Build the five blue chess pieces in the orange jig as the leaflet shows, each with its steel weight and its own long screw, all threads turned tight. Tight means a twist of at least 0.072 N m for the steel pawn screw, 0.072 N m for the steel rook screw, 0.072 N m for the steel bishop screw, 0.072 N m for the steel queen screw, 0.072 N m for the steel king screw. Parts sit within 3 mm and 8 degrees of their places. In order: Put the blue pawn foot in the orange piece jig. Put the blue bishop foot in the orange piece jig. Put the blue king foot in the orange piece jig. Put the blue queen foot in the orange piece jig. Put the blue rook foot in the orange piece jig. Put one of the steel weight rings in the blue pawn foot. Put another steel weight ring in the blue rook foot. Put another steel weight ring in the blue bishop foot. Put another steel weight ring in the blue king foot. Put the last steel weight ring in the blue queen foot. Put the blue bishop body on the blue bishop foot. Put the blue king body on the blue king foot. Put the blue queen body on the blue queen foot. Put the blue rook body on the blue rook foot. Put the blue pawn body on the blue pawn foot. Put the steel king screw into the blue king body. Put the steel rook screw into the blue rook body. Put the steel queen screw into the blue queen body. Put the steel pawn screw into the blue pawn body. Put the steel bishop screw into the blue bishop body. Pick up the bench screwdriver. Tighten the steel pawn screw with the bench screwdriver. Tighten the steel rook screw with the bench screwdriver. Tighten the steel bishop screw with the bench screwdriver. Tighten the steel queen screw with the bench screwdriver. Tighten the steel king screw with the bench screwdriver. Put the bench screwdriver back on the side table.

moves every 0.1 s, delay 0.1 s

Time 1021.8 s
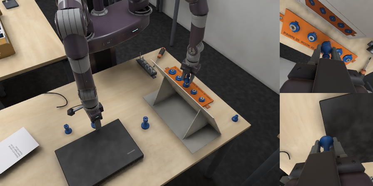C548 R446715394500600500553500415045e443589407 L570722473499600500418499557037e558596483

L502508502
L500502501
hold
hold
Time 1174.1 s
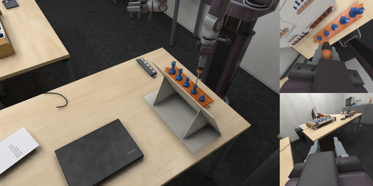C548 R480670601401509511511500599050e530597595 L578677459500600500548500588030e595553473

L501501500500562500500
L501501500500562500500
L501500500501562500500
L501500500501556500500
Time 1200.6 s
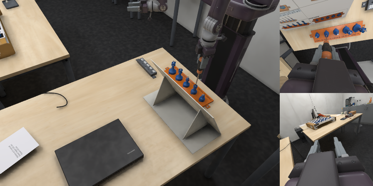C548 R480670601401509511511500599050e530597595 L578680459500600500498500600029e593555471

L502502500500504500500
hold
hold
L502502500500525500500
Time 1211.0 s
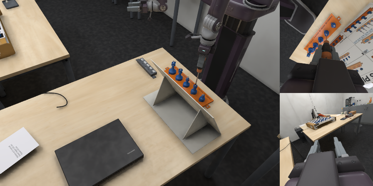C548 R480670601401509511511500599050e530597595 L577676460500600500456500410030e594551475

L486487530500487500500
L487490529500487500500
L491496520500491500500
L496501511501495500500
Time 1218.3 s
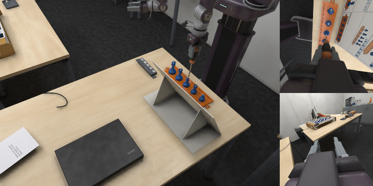C548 R480670601401509511511500599050e530597595 L569675473500600500428500430030e590551484

L502499500499443500500
L502499500500465500500
L502499500500486500500
hold
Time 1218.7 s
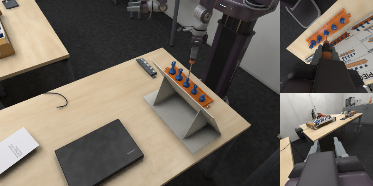C548 R480670601401509511511500599050e530597595 L569675473500600500475500403030e590551484

hold
L499500501
L498501502
hold
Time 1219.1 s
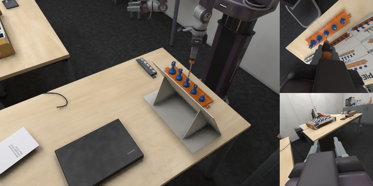C548 R480670601401509511511500599050e530597595 L569675474501600500475500403030e589552484

hold
L501499500
hold
L501500500
L501503500
L501506500500504501500
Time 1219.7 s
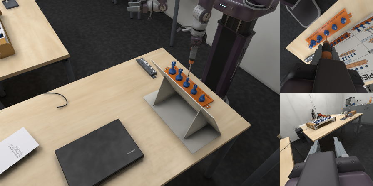C548 R480670601401509511511500599050e530597595 L568676474501600500474500403030e589552484

L501505499500524501500
L502502499500547500500
L503502498500559500500
L503502498501562500500
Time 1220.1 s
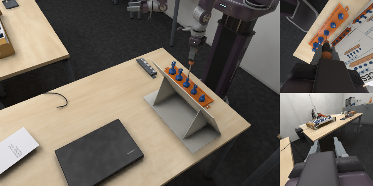C548 R480670601401509511511500599050e530597595 L568677474500600500435500424030e588553484

L502502498501562500500
L502502499500563500500
L502502500500563500500
L502502500500562500500
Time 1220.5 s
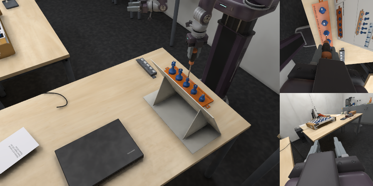C548 R480670601401509511511500599050e530597595 L569677473500600500400500503030e588553483

L502502500500563500500
L502502499500563500500
L502502499500562500500
L502502499500562500500
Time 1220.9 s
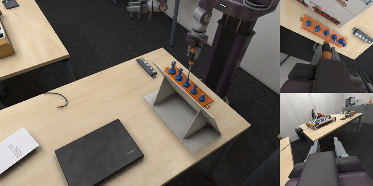C548 R480670601401509511511500599050e530597595 L569677473500600500440500580030e588553483

L502502499500563500500
L502502499500563500500
L501502499500562500500
L501502499500563501500
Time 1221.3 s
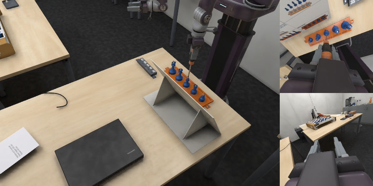C548 R480670601401509511511500599050e530597595 L569677473500600501525499597030e588553483

L501502499500563501500
L501502499500562501500
L501502500500562501500
L501502500500562501500
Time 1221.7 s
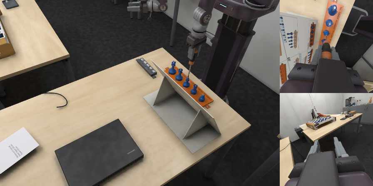C548 R480670601401509511511500599050e530597595 L569677473501600501592499540030e588553483

L502502500500562501500
L502502500500557500500
L502497500
L502493500500501500500
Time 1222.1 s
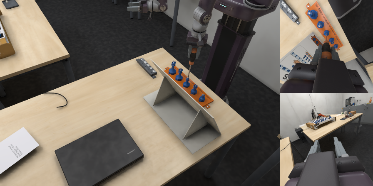C548 R480670601401509511511500599050e530597595 L569677473501600500592499460030e588553483

L501493500500471501500
L501497500500451500500
L501499500500442500500
L501499500500440500500
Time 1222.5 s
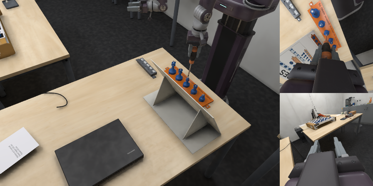C548 R480670601401509511511500599050e530597595 L569675473500600500600500507030e589552484

L501499500500440500500
L502499500500439500500
L502499500500439500500
L501499500500439500500
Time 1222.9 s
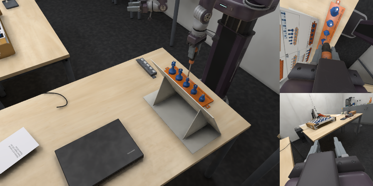C548 R480670601401509511511500599050e530597595 L569675473500600500558500582030e590551484

L501499500500440500500
L501499500500440500500
L501499500500439500500
L501500500500439500500
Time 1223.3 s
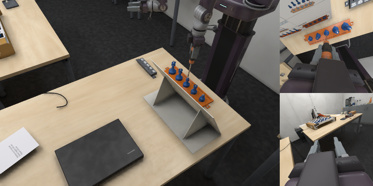C548 R480670601401509511511500599050e530597595 L569675473500600500475500597030e589551484

L501499500499439500500
L501499500499440500500
L501499500500439500500
L501499500500439500500
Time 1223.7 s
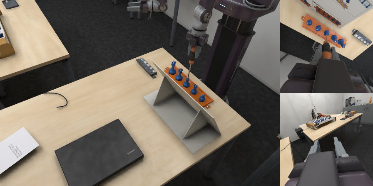C548 R480670601401509511511500599050e530597595 L569675473500600500410500543030e589551484

L501499500500439500500
L501499500499439500500
L502499500499440500500
L502499500499440501500
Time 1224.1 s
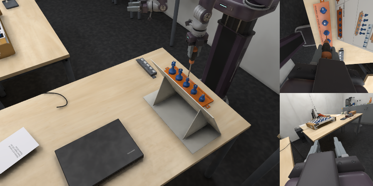C548 R480670601401509511511500599050e530597595 L569675473500600500410500457030e589551484

L501499500500440501500
L501499500500444500500
L501499500500464500500
L501500500500486500500
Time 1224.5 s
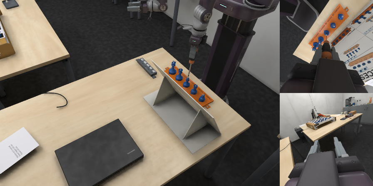C548 R480670601401509511511500599050e530597595 L569675473500600500470500405030e590551484

hold
L501499500500500500500
hold
hold
L501504500
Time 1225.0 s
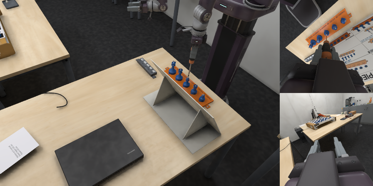C548 R480670601401509511511500599050e530597595 L569675474500600500475500403030e589552484

L501508500500504500500
L501506499500525500500
L502502499500547501500
L503502499500559501500
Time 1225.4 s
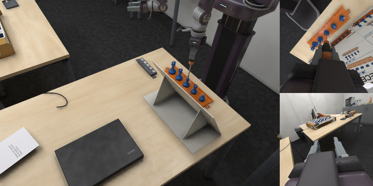C548 R480670601401509511511500599050e530597595 L569677473500600500444500417030e589553483

L503502498500562501500
L502502498500562500500
L502502499500563500500
L502502499500563500500
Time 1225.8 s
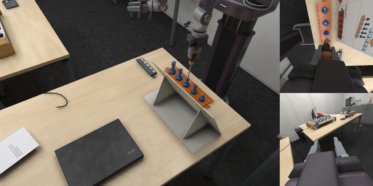C548 R480670601401509511511500599050e530597595 L569677473500600500400500492030e589553483

L502502499500562500500
L502502499500563500500
L502502500500562500500
L502502499500562500500
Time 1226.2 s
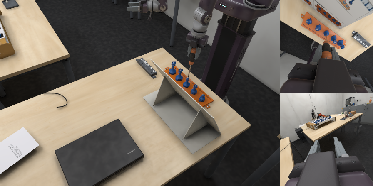C548 R480670601401509511511500599050e530597595 L569677473499600501432499573030e589553483

L502502499500563500500
L502502499500562500500
L502502499499563500500
L502502499499563500500
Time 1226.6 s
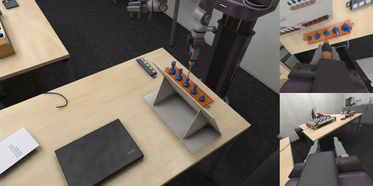C548 R480670601401509511511500599050e530597595 L569677473500600501515499599030e589553483

L502502499500563500500
L502502499500562501500
L502502500500562501500
L502502500500562501500
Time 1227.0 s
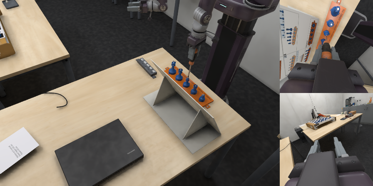C548 R480670601401509511511500599050e530597595 L569677473500600500586500550030e589553483

L502502500500563500500
L502502499500562500500
L502501499500557500500
L502497500
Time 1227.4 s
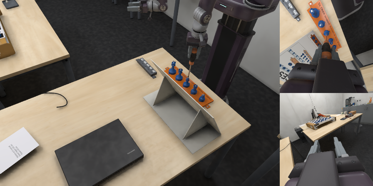C548 R480670601401509511511500599050e530597595 L569677473500600500594500466030e589553483

L502493500500501500500
L502493500500471500500
L501496500500451500500
L501499500500441500500
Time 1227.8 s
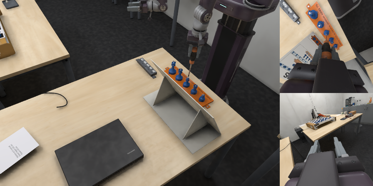C548 R480670601401509511511500599050e530597595 L569675473500600500600500496030e590552484

L501499500500440500500
L501499500500440500500
L501499500499440500500
L501499500499439500500
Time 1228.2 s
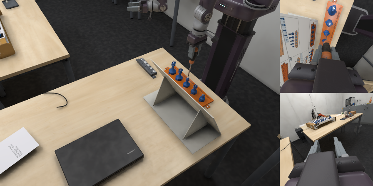C548 R480670601401509511511500599050e530597595 L569675473500600500567500574030e590551484

L501499500500440500500
L501499500500440500500
L501500500500439500500
L501500500500439500500
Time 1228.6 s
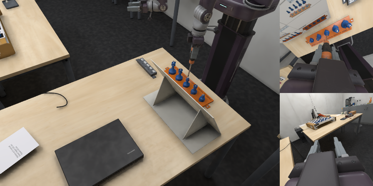C548 R480670601401509511511500599050e530597595 L569675473500600500486500599030e590552484

L501499500500439500500
L501499500500439500500
L501499500500440500500
L501499500499440500500
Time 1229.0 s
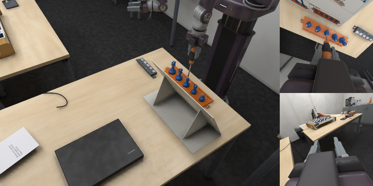C548 R480670601401509511511500599050e530597595 L569675473500600500415500552030e590552484

L501499500499440500500
L501499500499439501500
L501499500500439501500
L501499500500440500500
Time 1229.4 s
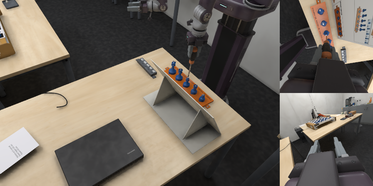C548 R480670601401509511511500599050e530597595 L569675473500600500405500467030e590552484

L501499500500439500500
L501499501499439500500
L502499500499443500500
L502499500500464500500
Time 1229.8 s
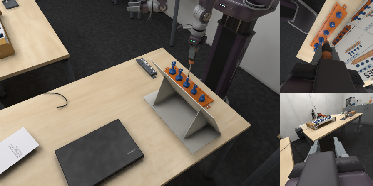C548 R480670601401509511511500599050e530597595 L568675473500600500463500407030e590552484

hold
hold
hold
L501504500
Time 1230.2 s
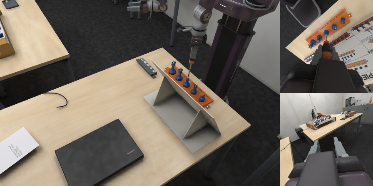C548 R480670601401509511511500599050e530597595 L569675473500600500475500403030e590552484

L500508501500504500500
L501507500500525500500
L502503499500547501500
L503502498500559501500
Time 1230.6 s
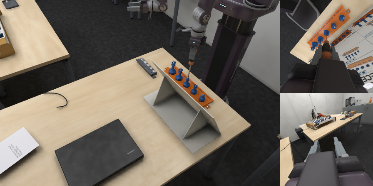C548 R480670601401509511511500599050e530597595 L569677474500600500444500417030e589553484

L502502498500562500500
L501502498500562500500
L501502499500563500500
L502502499500563500500
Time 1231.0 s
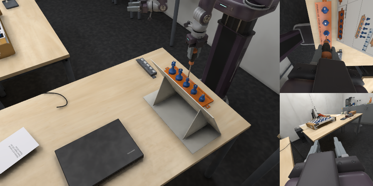C548 R480670601401509511511500599050e530597595 L569677473500600500400500492030e589553483

L502502499500563500500
L502502499500562500500
L502502499500562500500
L502502499500563500500
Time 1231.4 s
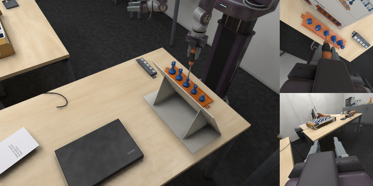C548 R480670601401509511511500599050e530597595 L569677473500600500431500573030e589553483

L502502499500563500500
L502502499500562500500
L502502499500563500500
L502502499500562500500
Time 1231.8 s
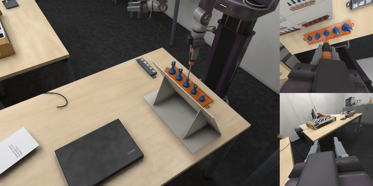C548 R480670601401509511511500599050e530597595 L569677473500600501515499599030e589553483

L502502499500562501500
L502502500500562501500
L502502499500563500500
L501503499500563500500
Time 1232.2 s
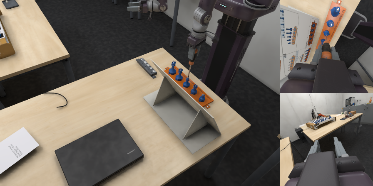C548 R480670601401509511511500599050e530597595 L569677473500600501586499550030e589553483

L501503499500563501500
L502503500500563501500
L502502500500557500500
L502498500500531500500
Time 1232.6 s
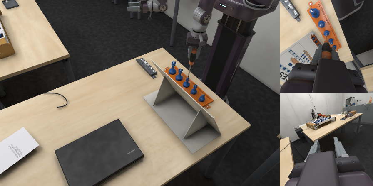C548 R480670601401509511511500599050e530597595 L569677473500600500594500466030e588553483

L502493499500501500500
L502493499500471500500
L502496500500451500500
L501499501499442500500
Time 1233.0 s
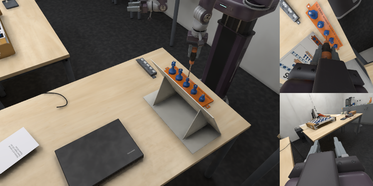C548 R480670601401509511511500599050e530597595 L569676473500600500600500496030e590552483

L500499500499440500500
L500499500500440500500
L501499500500439500500
L502499500500439500500
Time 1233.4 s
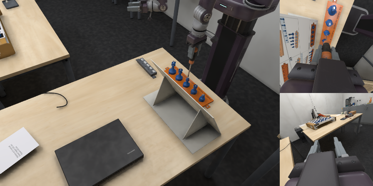C548 R480670601401509511511500599050e530597595 L569676473500600500568500574030e589552484

L501499500500439500500
L501499500500439500500
L501499500499440500500
L501499500499439500500
